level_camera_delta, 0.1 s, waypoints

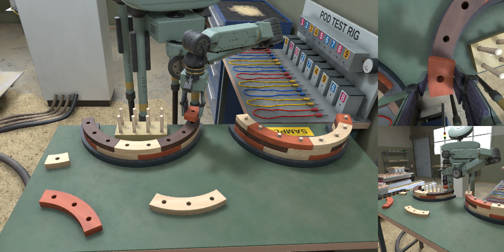R 33 542 867, 0 100 0, -96 0 29, 45. Base. Camera 636, 2 58 82, 100 -4 0

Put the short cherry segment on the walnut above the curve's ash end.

R500516500500500500491 B500500500
